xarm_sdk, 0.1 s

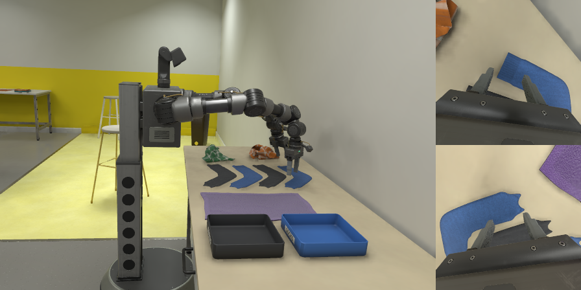R 681 -227 895, 0 0 -100, -72 -69 0, 62. L 733 78 896, 35 16 -92, 49 -87 4, 62. Base. Camera 57 -1819 1385, 15 96 -22, 99 -14 5
right.set_servo_cartesian([680.5, -227.0, 894.9, -179.9, 0.1, -46.1])
right.set_gripper_position(479)
left.set_servo_cartesian([732.7, 78.5, 896.1, 177.6, -22.6, 30.4])
left.set_gripper_position(479)
base.move(0.0, 0.0, 0.0)

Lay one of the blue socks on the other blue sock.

right.set_servo_cartesian([691.5, -222.8, 880.8, -180.0, 0.2, -38.1])
left.set_servo_cartesian([746.1, 67.1, 882.5, 179.5, -25.3, 20.6])
